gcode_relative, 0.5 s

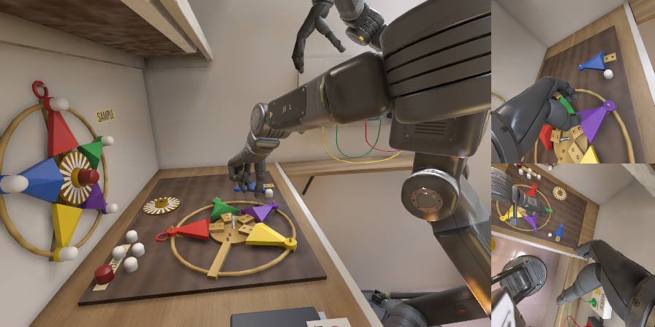R 269 155 1272, -33 -24 -91, 78 48 -40, 96, tips 15 -12 123, 21 106 124, 4 106 125, -13 107 122, -28 104 102. L 299 417 944, 0 0 -100, -98 19 0, 32, tips 15 -24 124, 24 -70 125, 6 -70 125, -10 -41 66, -21 -40 59. Base. Camera -117 823 1211, 69 -65 -31, -69 -72 -4

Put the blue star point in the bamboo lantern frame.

T1 G91 G1 X1.2 Y0.1 Z-0.3
T2 G91 G1 X60.1 Y-115.7 Z0.8 A0.1 B0.6 C-19.9 S31.3
T2 M100 (little) 0.6 0.5 1.1
